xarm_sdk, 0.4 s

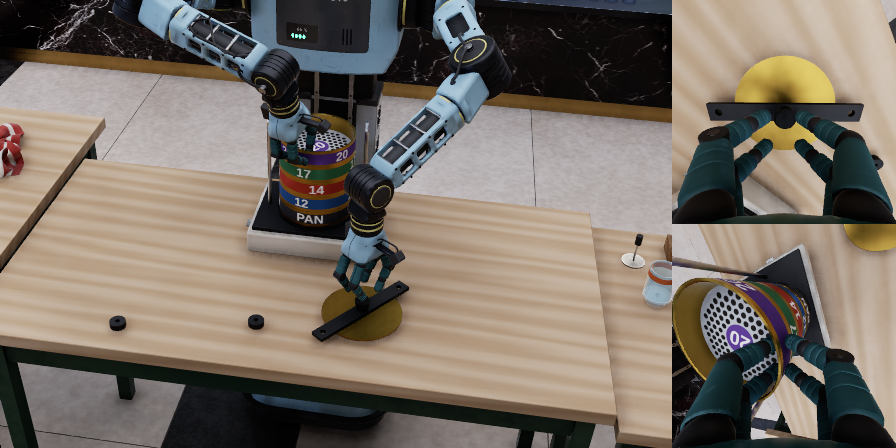R 364 0 234, -34 11 -93, 89 -30 -36, 0, tips 18 -8 131, 19 8 130, -19 7 130, -19 -9 131. L 542 164 73, 0 0 -100, 79 -62 0, 24, tips 18 19 131, 19 -21 131, -19 -20 131, -19 20 131. Base. Camera 1833 307 1145, -80 -12 -58, -17 98 3
right.set_servo_cartesian([363.9, 0.1, 234.3, -159.2, 0.1, 71.3])
right.set_gripper_position(1)
right.move_thumb(18.1, -8.3, 130.5)
right.move_index(18.6, 8.0, 130.1)
right.move_middle(-18.6, 7.1, 130.2)
right.move_ring(-18.6, -8.7, 131.3)
left.set_servo_cartesian([541.9, 163.9, 73.2, -179.9, 0.1, 51.9])
left.set_gripper_position(184)
left.move_thumb(18.3, 19.3, 130.9)
left.move_index(18.6, -21.1, 130.8)
left.move_middle(-18.6, -20.4, 131.0)
left.move_ring(-18.6, 20.1, 130.9)
base.move(0.0, 0.0, 0.0)

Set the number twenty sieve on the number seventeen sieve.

right.set_servo_cartesian([365.0, -1.1, 256.5, -159.5, -0.1, 73.9])
right.set_gripper_position(259)
right.move_thumb(18.1, -25.2, 130.9)
right.move_index(18.6, 25.4, 130.5)
right.move_middle(-18.6, 24.7, 130.6)
right.move_ring(-18.6, -25.4, 130.8)
left.set_servo_cartesian([542.8, 163.5, 40.6, -179.9, 0.1, 51.9])
left.set_gripper_position(88)
left.move_thumb(18.3, 11.6, 131.0)
left.move_index(18.6, -15.1, 130.8)
left.move_middle(-18.6, -12.9, 131.0)
left.move_ring(-18.6, 12.6, 130.9)
base.move(0.0, 0.2, 0.0)
